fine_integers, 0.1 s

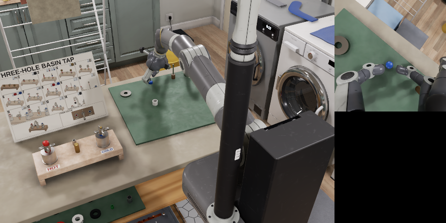R 918 -69 42, 35 14 -93, 52 -85 7, 26, tips 0 -25 158, 30 124 157, 0 24 160, -30 125 157. Base. Camera -552 558 1054, 71 -35 -61, -45 -89 -2
91751,-6867,4180,-29290,-8535,-5977,2563,0,-2537,15784,3034,12419,15709,0,2356,16012,-3034,12467,15701,0,0,0

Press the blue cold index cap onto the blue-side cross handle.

91767,-6865,2666,-29291,-8536,-6013,2556,0,-2481,15792,3034,12421,15705,0,2365,16003,-3034,12401,15702,1,3,-3
